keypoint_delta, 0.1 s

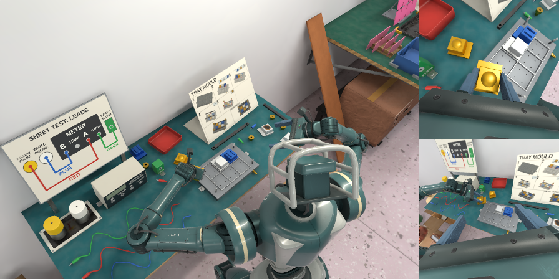R 304 991 849, -81 54 25, 30 1 95, 110. L -8 1261 856, 21 79 58, 94 0 -33, 46. Base. Camera 1362, 3 77 64, 100 -4 0

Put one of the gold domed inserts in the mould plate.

R500500500 L523499505469501519482501494 B500500500
